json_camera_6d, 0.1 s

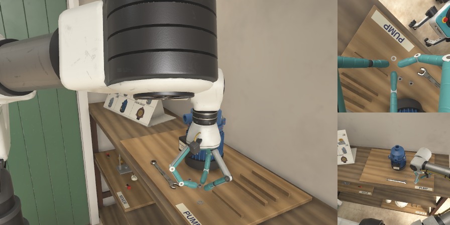R 84 213 697, -1 95 31, -62 -25 74, 21, tips 0 -18 166, 14 8 166, -14 8 166. Camera 460, 1 -95 -31
{"arm": {"position": [0.084, 0.213, 0.697], "rotation": [-0.781, 0.192, -0.594, -0.624, -0.250, 0.740], "gripper": 0.021, "thumb": [0.000, -0.018, 0.166], "index": [0.014, 0.008, 0.166], "middle": [-0.014, 0.008, 0.166]}}

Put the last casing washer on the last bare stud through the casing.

{"arm": {"position": [0.084, 0.217, 0.698], "rotation": [-0.781, 0.192, -0.595, -0.625, -0.250, 0.740], "gripper": 0.025, "thumb": [0.000, -0.019, 0.167], "index": [0.017, 0.010, 0.167], "middle": [-0.017, 0.010, 0.167]}}
